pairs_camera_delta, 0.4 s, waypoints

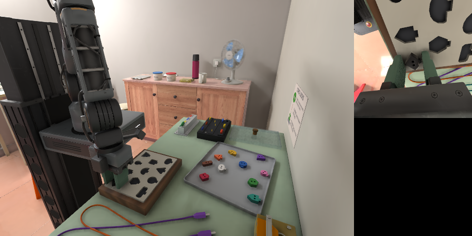R -167 166 476, 2 92 39, 90 15 -41, 33. Base. Camera 377, -2 -92 -39

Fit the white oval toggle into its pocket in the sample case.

position x=+14 y=-18 z=-4 | base forward=+0 left=+0 turn_left=+0.0
